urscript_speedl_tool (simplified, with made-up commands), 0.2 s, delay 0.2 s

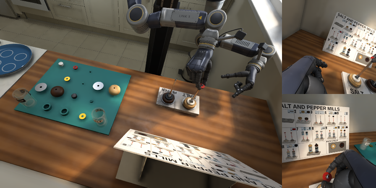R 280 443 369, 30 88 -36, -76 0 -65, 9, tips 16 31 124, 16 65 125, 7 44 67, -10 41 60, -21 41 54. L 457 512 429, -86 50 -10, -11 0 99, 72, tips 15 12 123, 15 -106 124, 6 -44 74, -10 -40 66, -22 -39 59. Base. Camera 1463, 6 82 57, 100 -7 0

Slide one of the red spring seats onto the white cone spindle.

right: speedl(in_tool([-0.077, -0.002, 0.141, 0.00, 0.00, 0.00]), a=5)
right: rq_move(255)
right: set_thumb([0.000, 0.000, 0.000])
right: set_index([0.000, 0.000, 0.000])
right: set_middle([0.000, 0.000, 0.000])
right: set_ring([0.000, 0.000, 0.000])
right: set_little([0.000, 0.000, 0.000])
left: speedl(in_tool([0.000, 0.000, 0.000, 0.00, 0.00, 0.00]), a=5)
left: rq_move(64)
left: set_thumb([0.000, 0.000, 0.000])
left: set_index([0.000, 0.000, 0.000])
left: set_middle([0.000, 0.000, 0.000])
left: set_ring([0.000, 0.000, 0.000])
left: set_little([0.000, 0.000, 0.000])
set_base([0.000, 0.000, 0.00])
